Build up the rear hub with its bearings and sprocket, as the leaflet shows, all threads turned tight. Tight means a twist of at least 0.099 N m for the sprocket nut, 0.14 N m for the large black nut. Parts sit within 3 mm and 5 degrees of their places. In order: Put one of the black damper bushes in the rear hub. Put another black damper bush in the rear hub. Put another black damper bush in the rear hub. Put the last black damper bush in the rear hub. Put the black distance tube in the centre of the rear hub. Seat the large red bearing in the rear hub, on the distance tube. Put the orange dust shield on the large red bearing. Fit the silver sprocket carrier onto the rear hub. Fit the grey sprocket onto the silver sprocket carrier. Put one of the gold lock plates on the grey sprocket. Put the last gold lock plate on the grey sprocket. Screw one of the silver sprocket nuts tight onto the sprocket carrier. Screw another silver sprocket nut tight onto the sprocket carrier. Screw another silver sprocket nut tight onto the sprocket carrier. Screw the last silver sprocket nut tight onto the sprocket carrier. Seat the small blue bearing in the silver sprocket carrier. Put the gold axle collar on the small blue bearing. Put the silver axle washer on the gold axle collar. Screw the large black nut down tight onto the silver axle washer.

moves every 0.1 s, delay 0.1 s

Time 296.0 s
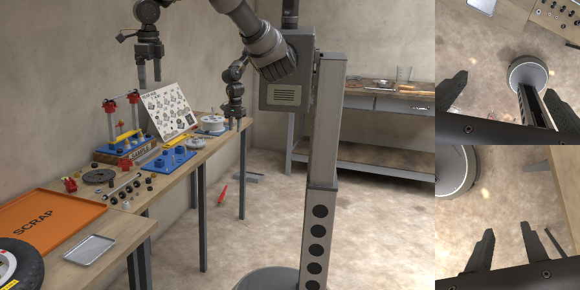C521 R515665744500600500418500558038e546558782 L441564558500600500522500597110e488485517

R499500499 L500500498 B505500531
R498500499500500500500 B507500541
B508500551
R499499499 B509500559
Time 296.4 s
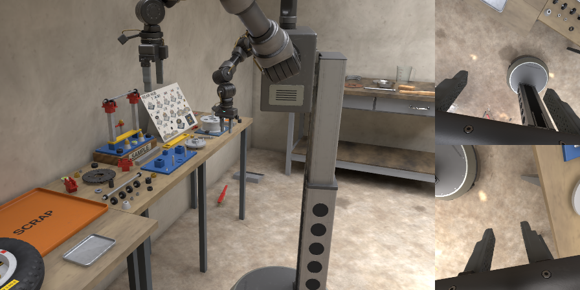C521 R502665738500600500413500550038e532558780 L446564546500600500513500599110e495485510

L501500499 B510501567
R500499499 B512501573
B512501576
R499500499 B513501579
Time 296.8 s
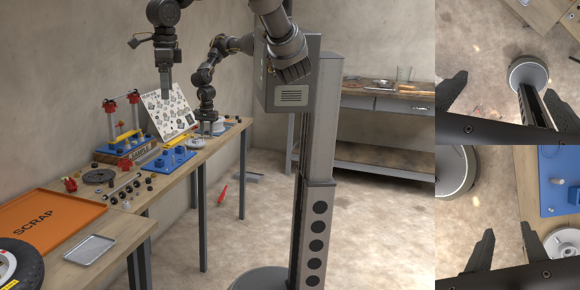C521 R476665723500600500405500531038e499558770 L460564523500600500493500600110e514485498

B513501583
L501500499 B513501583
B513501584
B513501581
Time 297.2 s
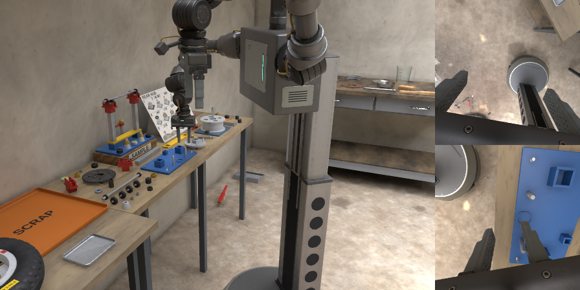C521 R449665697500600500400500508038e461558749 L482564500500600500469500595110e540485489

B512501577
B512501574
B511501566
B510501560
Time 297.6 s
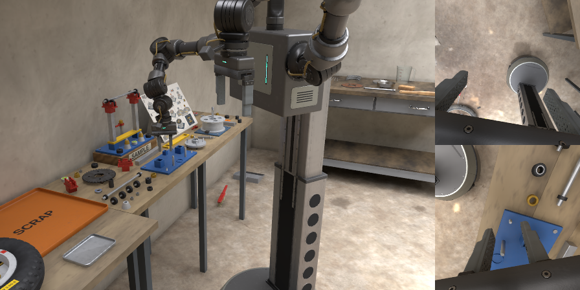C521 R431665669500600500401500486038e430558722 L506564483500600500449500586110e566485486

L499500501 B508501551
B506500542
B505500533
R501500502 B503500522
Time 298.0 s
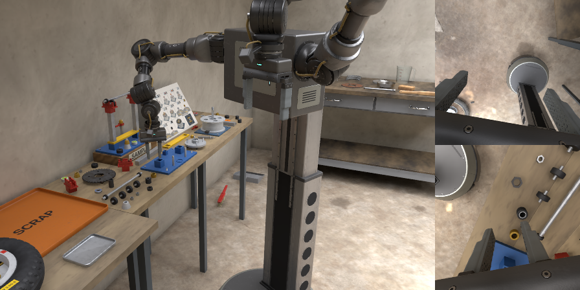C521 R423665649500600500404500472038e413558699 L523565476500600500438500578110e584485487

L499499501 B502500512
R500500502 L498499501
hold
hold
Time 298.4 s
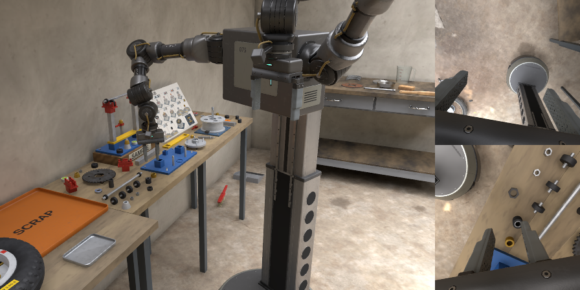C521 R422665645500600500405500469038e409558693 L527564475500600500435500576110e588485488

hold
hold
R495505506
R489512513500501500500
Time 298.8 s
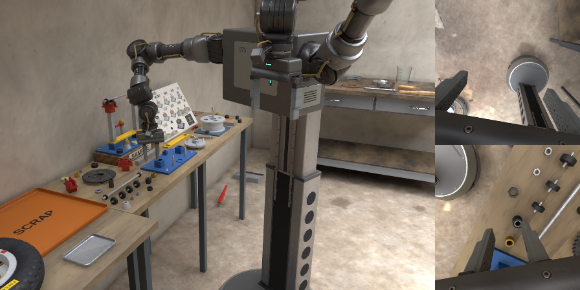C521 R422665645500600500405500469038e409558693 L527564475500600500435500576110e588485488

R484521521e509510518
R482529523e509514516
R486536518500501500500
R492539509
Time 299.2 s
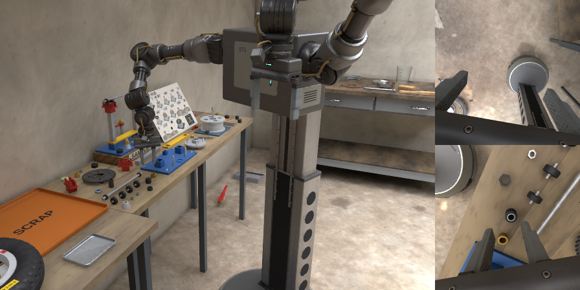C521 R416674653500600500405500470038e412562698 L527564475500600500435500576110e588485488

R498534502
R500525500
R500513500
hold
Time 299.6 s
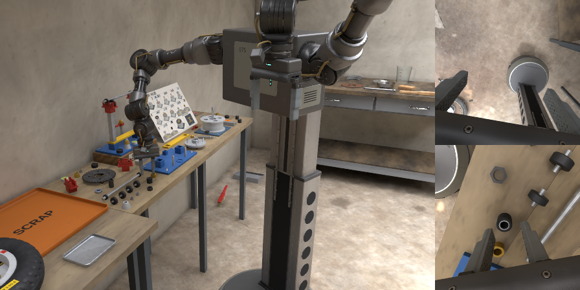C521 R414686654500600501404500470038e412568695 L527564475500600500435500576110e588485488

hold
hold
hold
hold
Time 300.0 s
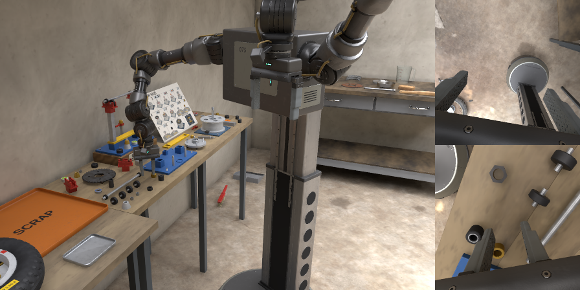C521 R414686654500600500404500470038e412569695 L527564475500600500435500576110e588485488

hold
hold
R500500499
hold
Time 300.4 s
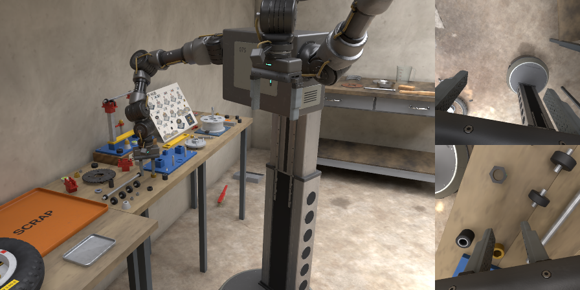C521 R414686654500600500404500470038e412569695 L527564475500600500435500576110e588485488

hold
hold
R499487501
R495474504
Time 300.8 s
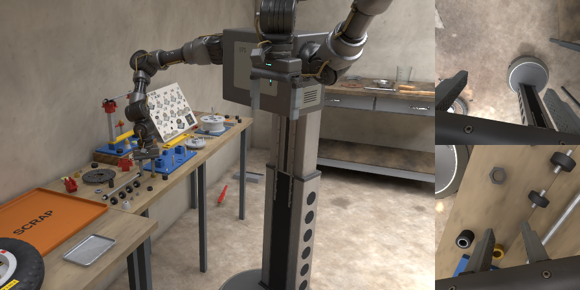C521 R414686654500600500404500470038e412569694 L527564475500600500435500576110e588485488

R484465510
R472464517499500500500
R462466522
R461471524
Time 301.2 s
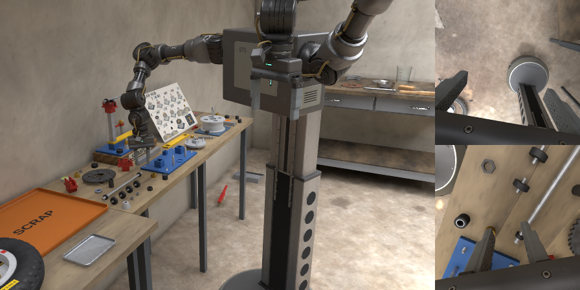C521 R407673659500600499404500470038e414562702 L527564475500600500435500576110e588485488

R466477520
R475483515e503489507
R487491508
R495496503
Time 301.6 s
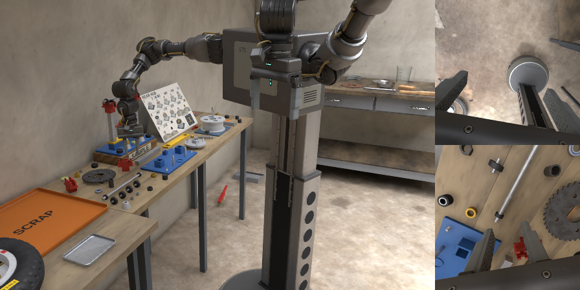C521 R395665666500600499404500470038e417557708 L527564475500600500435500576110e588485488

hold
hold
hold
B498500502
B492500507
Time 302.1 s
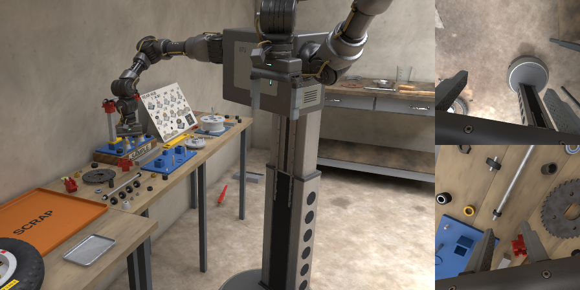C521 R395664666500600499404500471038e417556708 L527564475500600500435500576110e588485488

B482500514
B472499521
L506498503 B462499528
R503498501 B454499535
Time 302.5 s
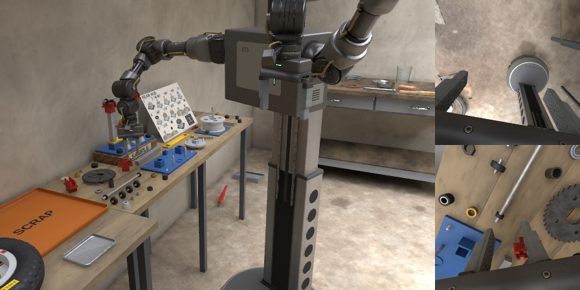C521 R397665665500600500406500467038e419556708 L535565478501600500433500574110e597485494

B447498539
B440497545
B435497548
B431497550
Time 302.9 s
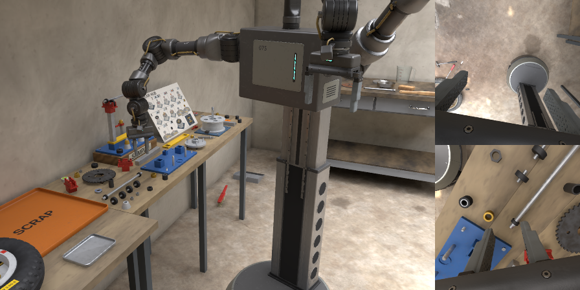C521 R409665661500600500410500457038e425556707 L568564492500600500425500566110e627485514

B430497551
L501499502 B428496554
B427496554
R500500500 B430497551
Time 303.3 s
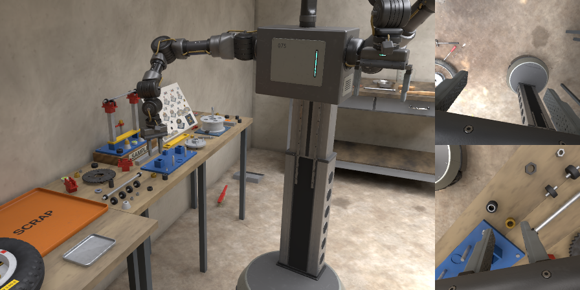C521 R425665660500600500417500444038e434556707 L609564517500600500415500553110e663485548

B433497548
B437497547
B443497543
B450498535
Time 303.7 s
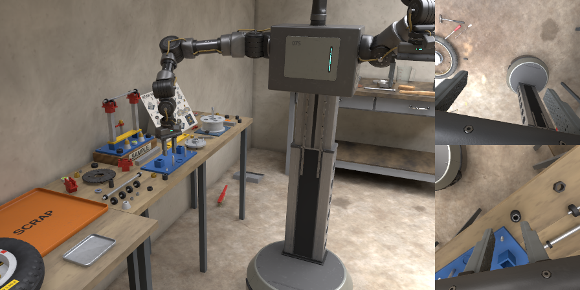C521 R441664661500600499427500432038e442556708 L643564547500600500409500540110e693485585

B458498530
R499501499 B467499524
L497501497 B476499517
R498501500 L497501496 B486499509
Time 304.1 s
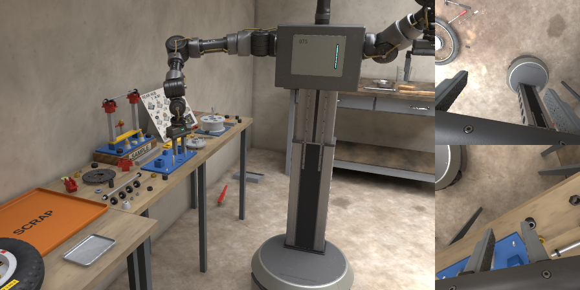C521 R451664663500600499434500425038e448556710 L663564569500600500405500532110e709485611

hold
hold
hold
hold
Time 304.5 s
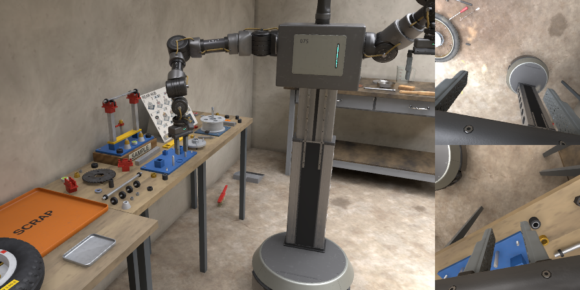C521 R452664665500600499434500424038e449556712 L665564572500600500405500530110e710485615

hold
hold
hold
hold
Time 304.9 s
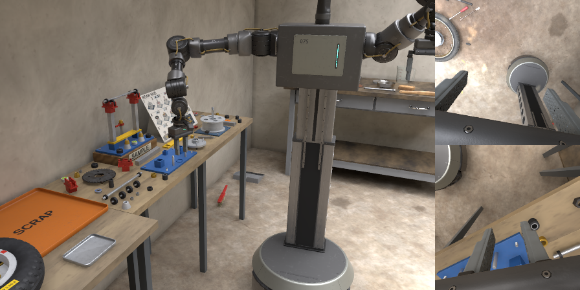C521 R452664664500600500435500424038e449556712 L666564572500600500405500530110e711485615

R500501499
hold
hold
R491506500 B500500500
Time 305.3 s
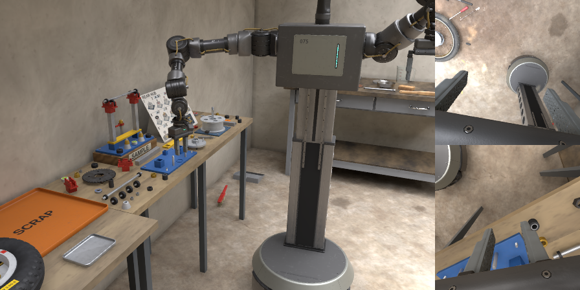C521 R452665664500600500435500424038e449556711 L666564572500600500405500530110e711485616

R480513500
R467523499
R460528498
R460534497
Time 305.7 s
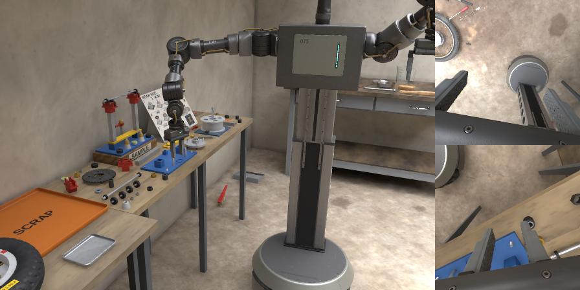C521 R446669664500600500435500424038e449558709 L666564572500600500405500530110e711485616

R466536498
R479533499500500501500
R491526500
R498515500
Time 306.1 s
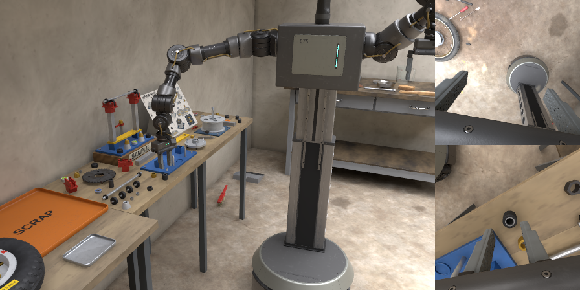C521 R433682663501600500435500424038e450565700 L666564572500600500405500530110e711485616

R500506501
hold
hold
hold
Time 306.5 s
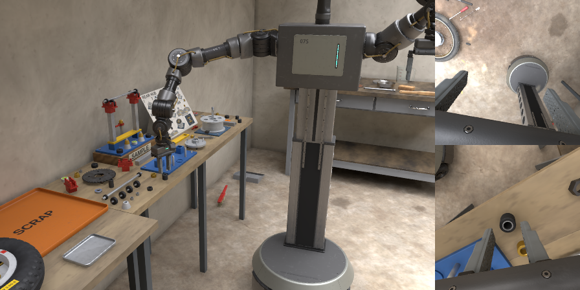C521 R432686663500600500435500424038e451568698 L666564572500600500405500530110e711485616

R500505500
R500511500
R500514500
R500512500
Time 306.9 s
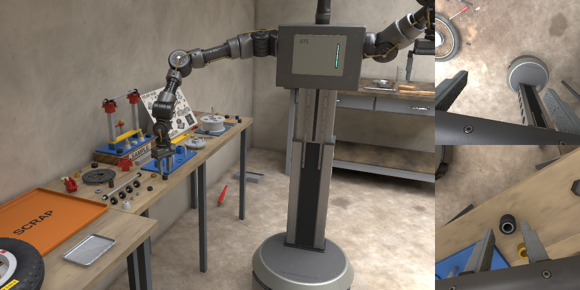C521 R432689663500600500435500424038e452570697 L666564572500600500405500530110e711485616

R500507500
hold
hold
R500500500500500500462
hold
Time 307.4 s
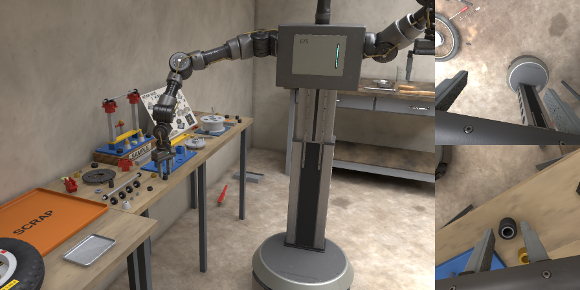C521 R432692663500600500435500424038e452572696 L666564572500600500405500530110e711485616

hold
hold
hold
hold
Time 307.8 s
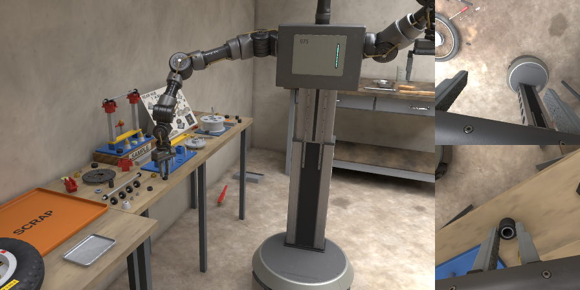C521 R432692663500600500435500424024e453572696 L666564572500600500405500530110e711485616

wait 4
R499500501
hold
hold
hold
R500487500
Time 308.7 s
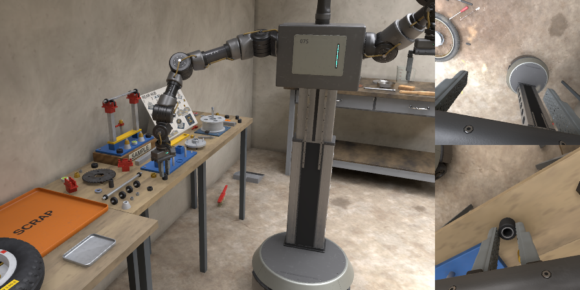C521 R432692664500600500435500424024e453572696 L666564572500600500405500530110e711485616

R500473500e494478511
R501457500e491469518
R501448501e492465524
R501442500
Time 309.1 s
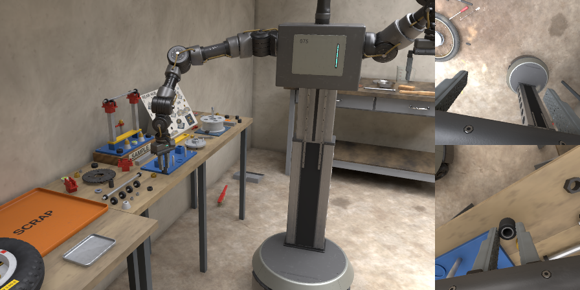C521 R432680664500600500435500424024e451565700 L666564572500600500405500530110e711485615

R500441500
R500442500
R500446500
R500455500
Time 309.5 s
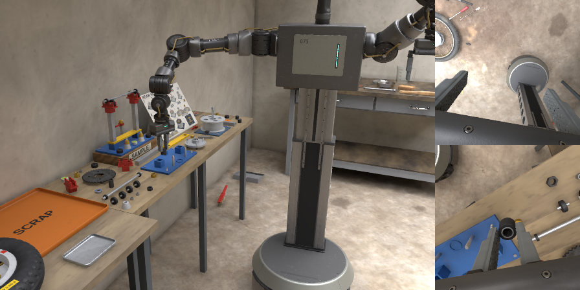C521 R432658664500600499435499424024e449554711 L666564572500600500405500530110e711485616

R500467500
R500482500
hold
hold
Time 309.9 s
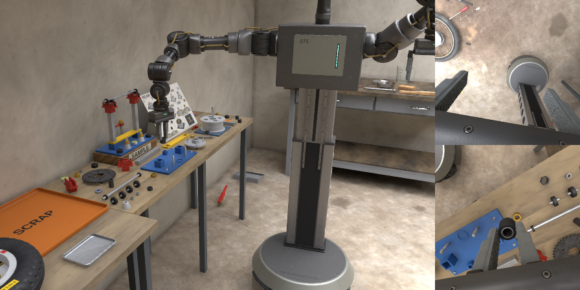C521 R432647664500600500435500424024e449550716 L666564572500600500405500530110e711485616

hold
hold
hold
B498500495
B495500485
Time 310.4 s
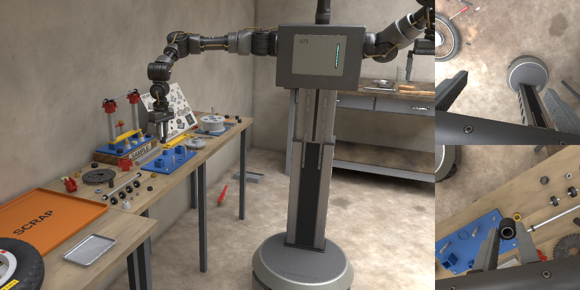C521 R432647664500600500435500424024e449550716 L666564572500600500405500530110e711485616

B491500472
R499500503 L499499502 B487500461
R499500504 B483501451
L498498503 B481501442
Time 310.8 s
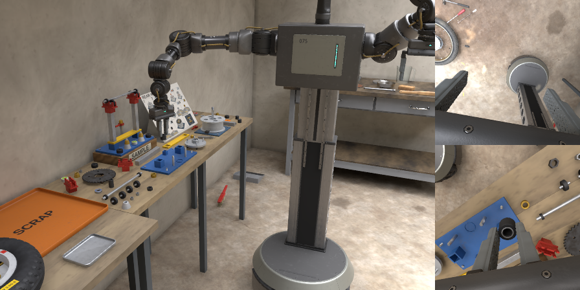C521 R431647678500600500430500429024e451550729 L658565571500600500407500536110e706485612

L499499502 B478501434
R501499501 B476502428
R501499501 B474502421
B473502417
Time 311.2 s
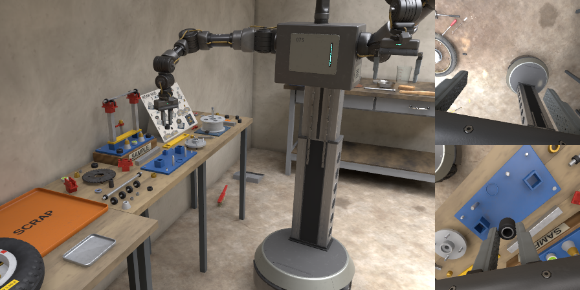C521 R432647720500600500418500442024e461550766 L636564573500600500415500552110e690485605

L500499501 B472502417
L500499501 B471503415
B472503416
B473502421
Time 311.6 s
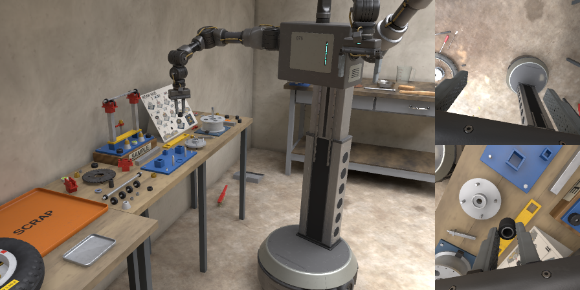C521 R445647773500600500407500464024e484550811 L607564582500600500430500571110e668485599

B474502426
B476502430
B479502437
L501500499 B482502448
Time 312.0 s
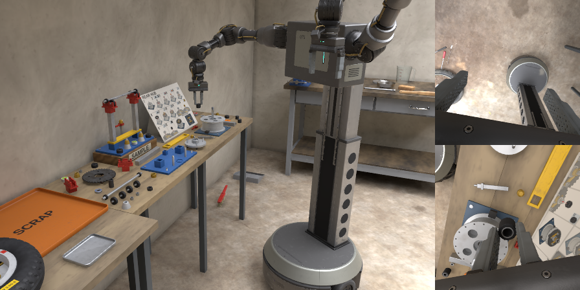C521 R468647818500600500401500485024e514550847 L584564596500600500447500585110e647484600

R499500498 B485501457
B488501466
B492501477
R499499498 L501501497 B496501488
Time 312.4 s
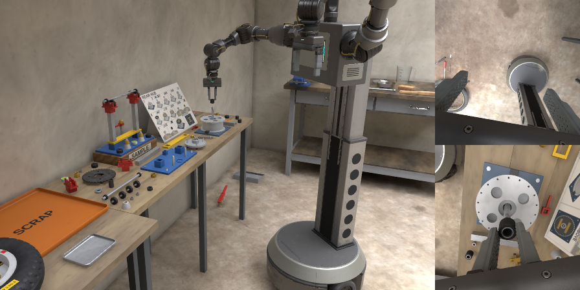C521 R486647842500600500400500499024e536550864 L572564607500600500459500591110e635484602

R499500498
R498500498
hold
hold
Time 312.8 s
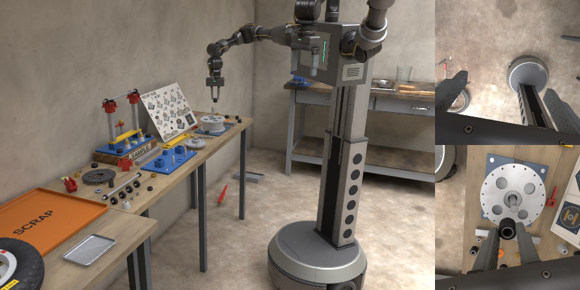C521 R489647845500600500400500501024e539550866 L571564608500600500461500592110e633485602

hold
R501500499
R501503489
R501508477500501500500
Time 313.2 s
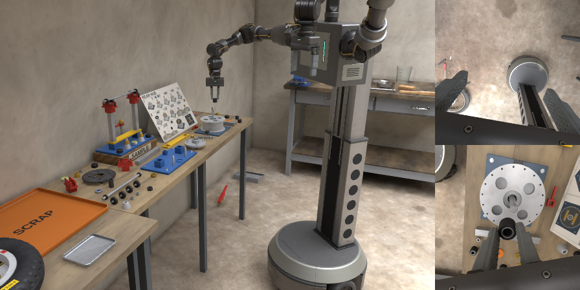C521 R489647845500600500400500501024e539550866 L571564608500600500461500592110e633485602

R501520469
R501533468500501500500
R501544476
R501547486
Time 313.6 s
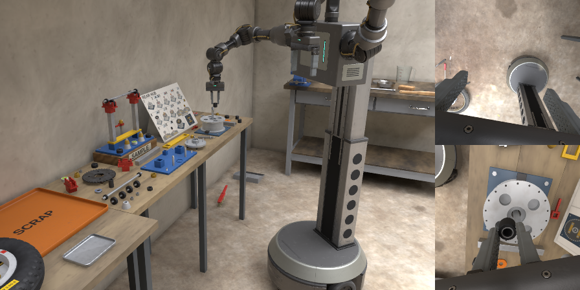C521 R489654835500600500400500502024e534553862 L571564608500600500461500592110e633485602

R501541495
R501530499
R500515500
hold
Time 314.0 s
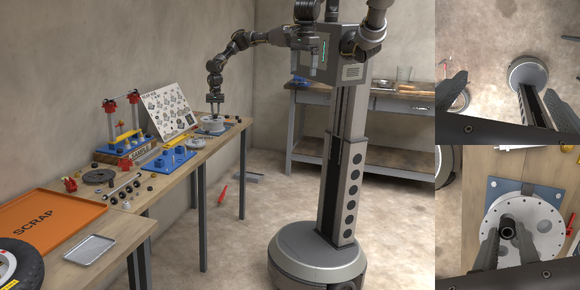C521 R489670832500600500400500502024e529560856 L571564608500600500461500592110e633485602

hold
R500499500
R500500500
R500501500
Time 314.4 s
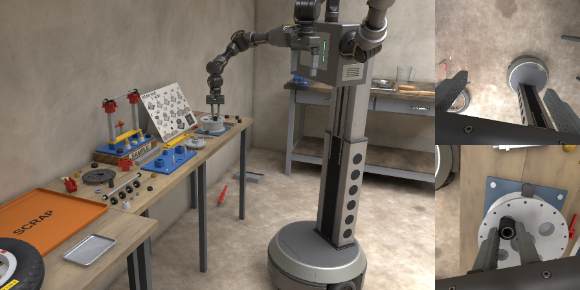C521 R490671831500600500400500502024e529560856 L571564608500600500461500592110e633485602

R500502499
R500504499
R500507499
R500511499
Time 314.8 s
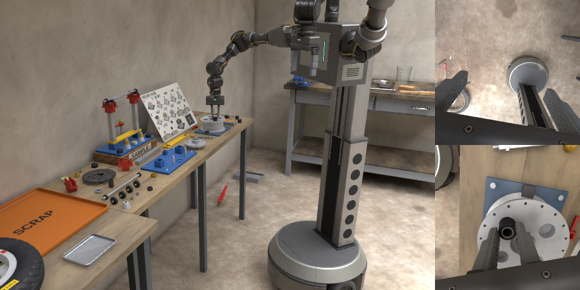C521 R489672831500600500400500502024e528561855 L571564608500600500461500592110e633485602

R500512500
R500510500e496503495
hold
hold
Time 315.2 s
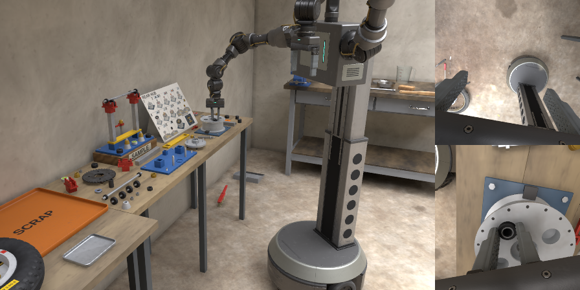C521 R489676831500600500400500502024e527563854 L571564608500600500461500592110e633485602

hold
hold
R500501500500500500510
R500501500500500500508
hold
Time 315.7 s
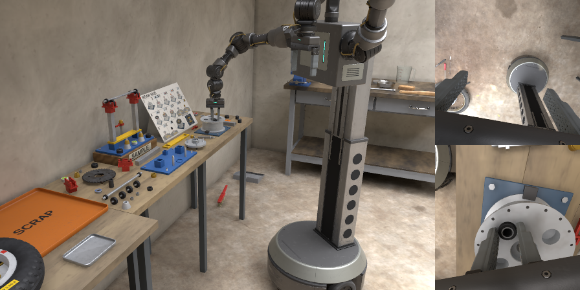C521 R489676831500600500400500502033e527563853 L571564608500600500461500592110e633485602

hold
R500498500
R501489500
R502478501
R512472504
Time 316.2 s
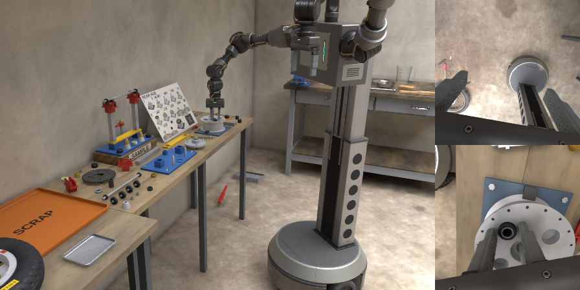C521 R489675831500600500400500502032e527562854 L571564608500600500461500592110e633485602

R523472507500500500505
R528481508
R524491507
R514498504
